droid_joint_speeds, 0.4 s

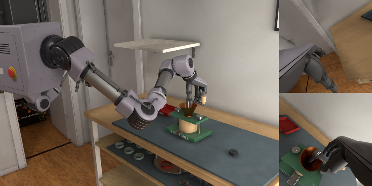R joints 15 45 106 36 -81 21, 529 -493 194, 0 0 -100, 98 -18 0, 34, tips 15 23 125, 23 72 125, 5 71 125, -11 40 66, -27 37 60. L joints 21 2 108 2 -92 1, 556 281 150, 0 0 -100, -100 0 0, 96, tips 15 12 123, 26 -105 124, 5 -106 125, -16 -106 122, -40 -102 103. Torso joints 524. Base. Camera -636 -1012 641, 77 55 -30, 57 -82 -5

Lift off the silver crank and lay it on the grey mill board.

[0.00, 0.00, 0.00, 0.00, 0.00, 0.00, 0.83, 0.000, 0.019, -0.002, -0.002, -0.017, 0.000, 0.000, -0.017, 0.000, 0.000, 0.000, 0.000, 0.000, 0.000, 0.000, 0.00, 0.00, 0.00, 0.00, 0.00, 0.00, 0.00, 0.000, 0.000, 0.000, 0.000, 0.000, 0.000, 0.000, 0.000, 0.000, 0.000, 0.000, 0.000, 0.000, 0.000, 0.000, 0.000, 0.000, 0.000, 0.000]
